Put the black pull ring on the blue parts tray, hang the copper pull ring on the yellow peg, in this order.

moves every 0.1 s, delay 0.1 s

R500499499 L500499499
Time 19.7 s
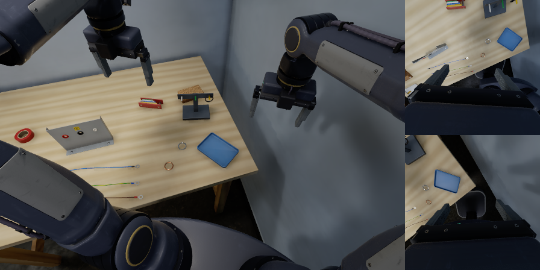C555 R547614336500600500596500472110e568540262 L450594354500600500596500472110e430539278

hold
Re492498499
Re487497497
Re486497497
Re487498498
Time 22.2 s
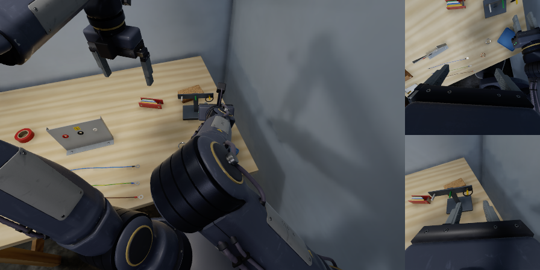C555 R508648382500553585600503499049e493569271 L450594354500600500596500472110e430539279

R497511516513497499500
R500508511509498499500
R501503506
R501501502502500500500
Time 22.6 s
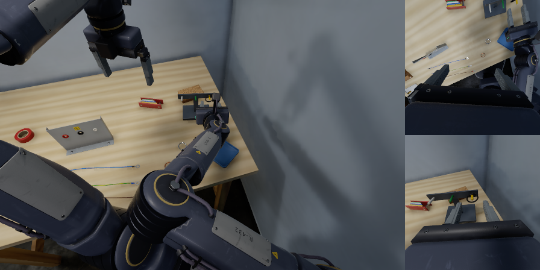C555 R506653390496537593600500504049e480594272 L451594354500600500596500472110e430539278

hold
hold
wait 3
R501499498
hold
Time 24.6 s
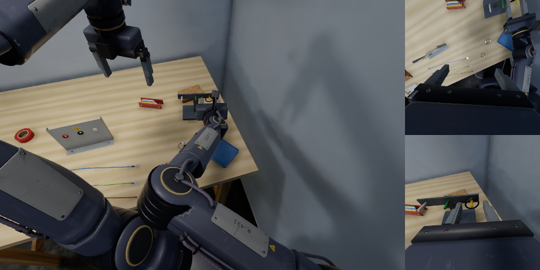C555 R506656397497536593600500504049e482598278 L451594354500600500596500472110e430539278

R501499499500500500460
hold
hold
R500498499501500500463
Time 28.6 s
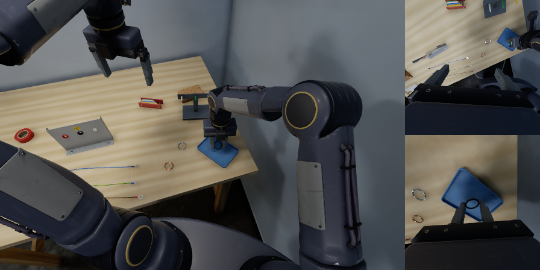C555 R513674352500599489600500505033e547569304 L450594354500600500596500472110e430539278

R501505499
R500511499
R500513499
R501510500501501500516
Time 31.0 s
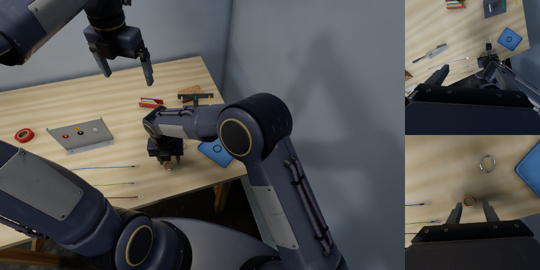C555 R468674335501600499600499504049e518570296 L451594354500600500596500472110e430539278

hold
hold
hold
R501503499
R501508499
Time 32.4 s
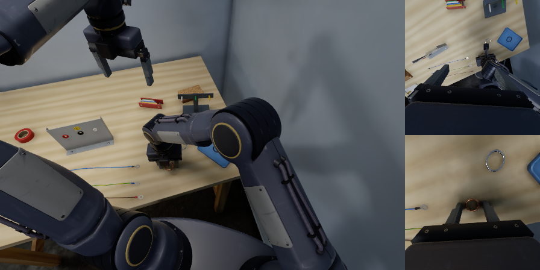C555 R467681335500600500600500504049e515574297 L451594354500600500596500472110e430539278

hold
R500500499500500500461
hold
hold
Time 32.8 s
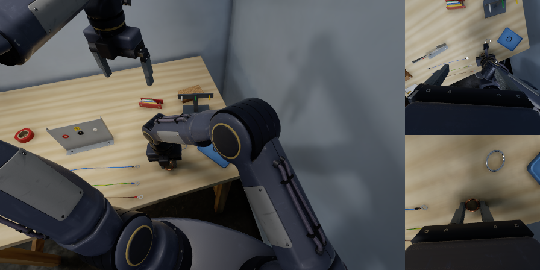C555 R467681335501600500600499504033e515574297 L450594354500600500596500472110e430539278

hold
R501492499502500501500
R502482500505500501500
R505471504509499501500
R510467510512499500500
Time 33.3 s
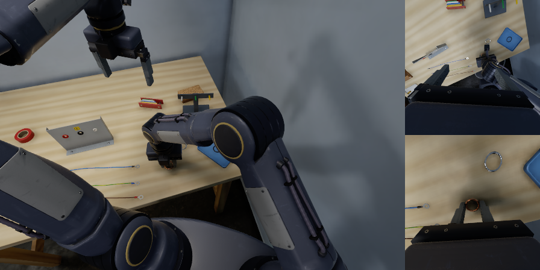C555 R467678335500600503600500504033e516571295 L450594354500600500596500472110e430539278

R518471519515500500500
R524477527517500500500
R528481531519500501500
R529482532519500501500
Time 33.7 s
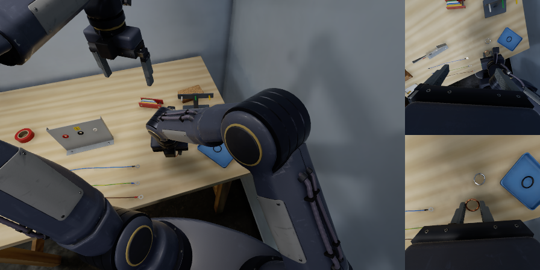C555 R474666343499597524600500504033e519560287 L451594354500600500596500472110e430539278

R530483532519501501500
R528484532519501501500
R529483532519500501500
R530483532519500500500
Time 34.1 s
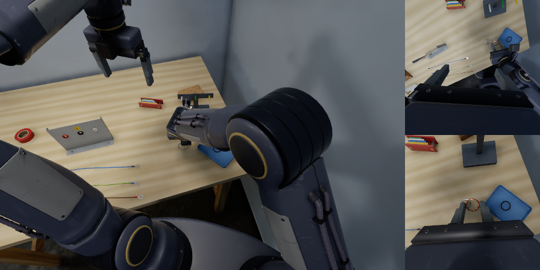C555 R488658359498585553600500504033e517554278 L450594354500600500596500472110e430539278

R529483532519500500500
R528484532519500501500
R527485532519500501500
R524487531518500501500
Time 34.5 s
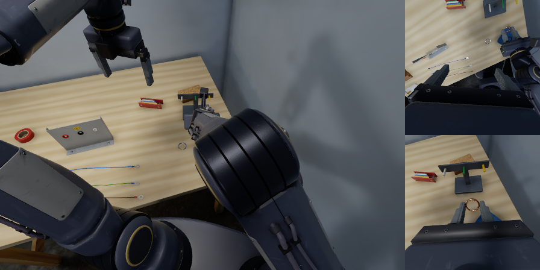C555 R499653372497570571600500504033e507558273 L450594354500600500596500472110e430539278

R516491528516500501500
R509496525514500500500
R503500518510501500500e472542501
R501502512507501500500
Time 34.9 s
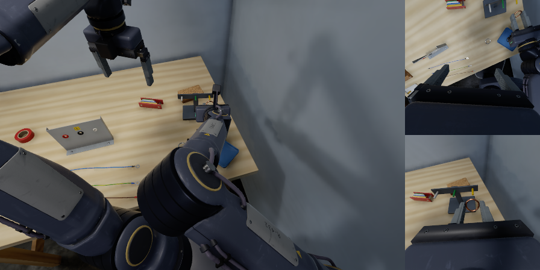C555 R506649384496552585600500505033e489575271 L450594354500600500596500472110e430539278

R500501505
hold
hold
hold
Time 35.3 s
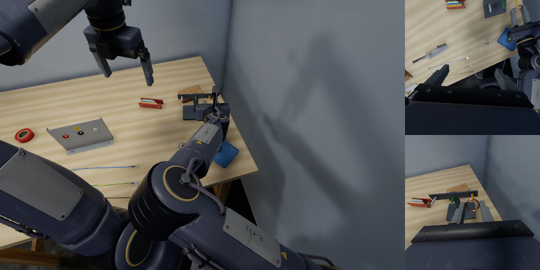C555 R506650387497547588600500504033e485583271 L451594354500600500596500472110e430539278

R501502505
R500504512
R500506515
R500505513
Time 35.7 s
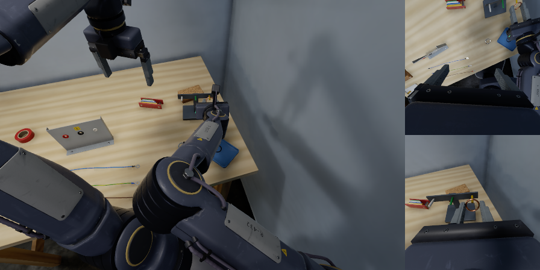C555 R506652392497547588600500504033e486585275 L450594354500600500596500472110e430539278

R500506508
R500506504500499500515
R500504501
hold
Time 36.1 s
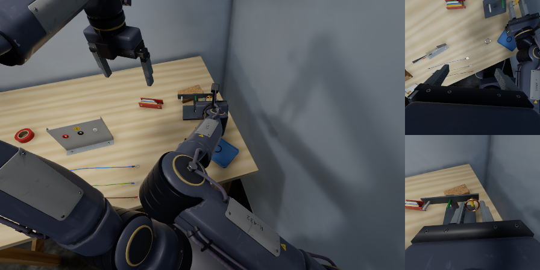C555 R505654395496547588600500505033e487587278 L450594354500600500596500472110e430539278

hold
hold
hold
hold
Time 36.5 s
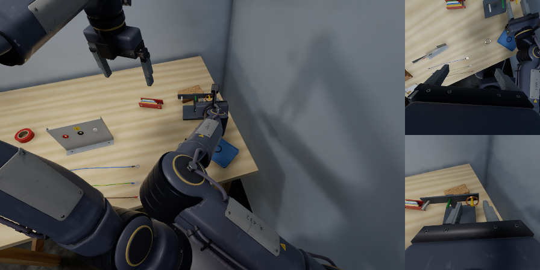C555 R505654395496547588600500505048e487587278 L450594354500600500596500472110e430539278

hold
hold
R501495492
R502490483
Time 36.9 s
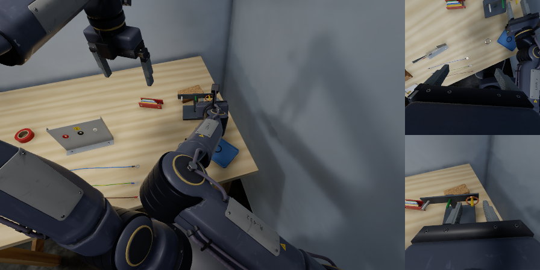C555 R506654394496547588600500505048e487587278 L450594354500600500596500472110e430539278

R502485473
R502482467e492486471
R502482466e493486469
R501484471e497486474
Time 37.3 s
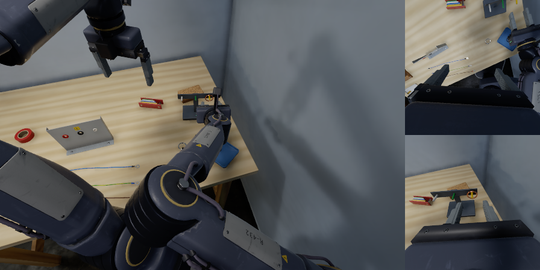C555 R506648383496547588600499505048e484582269 L450594354500600500596500472110e430539278

R501488479e499488481
R502492487e500492489
R502496492e500496494
Re500499498
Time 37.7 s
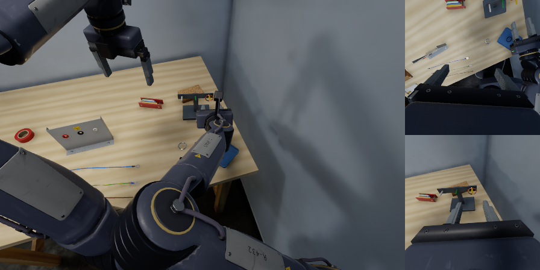C555 R506643375496547588600500505048e483577261 L451594354500600500596500472110e430539279

hold
hold
hold
hold
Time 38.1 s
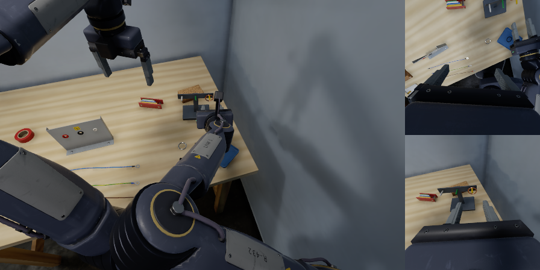C555 R506643375496547588600500505048e483577260 L450594354500600500596500472110e430539279

hold
hold
hold
hold
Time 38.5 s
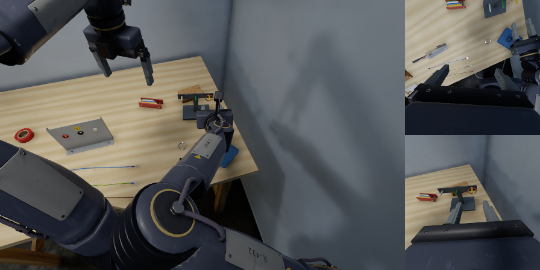C555 R506643375496547588600500505048e483577260 L451594354500600500596500472110e430539279

done
